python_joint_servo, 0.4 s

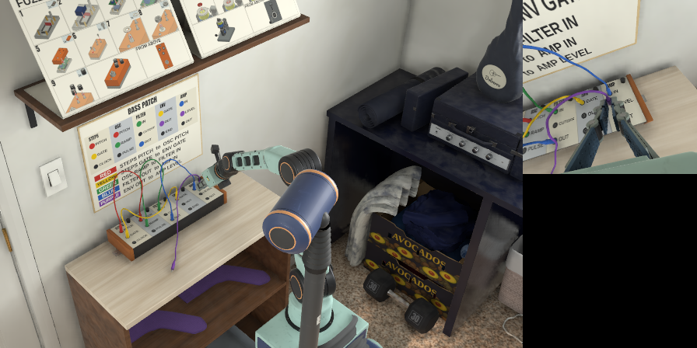R joints 21 12 12 112 10 15 -15, 624 -85 104, 66 -3 -75, -6 -100 -1, 9. Torso joints 223. Base. Camera -744 1004 1532, 55 -56 -62, -70 -71 1
arm.servo_j([0.366, 0.212, 0.205, 1.963, 0.179, 0.260, -0.267])
arm.gripper.move(0.009)
torso.move(0.223)
base.move(0.000, 0.000, 0.000)

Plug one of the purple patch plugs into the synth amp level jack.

arm.servo_j([0.354, 0.219, 0.192, 1.979, 0.159, 0.228, -0.260])
arm.gripper.move(0.000)
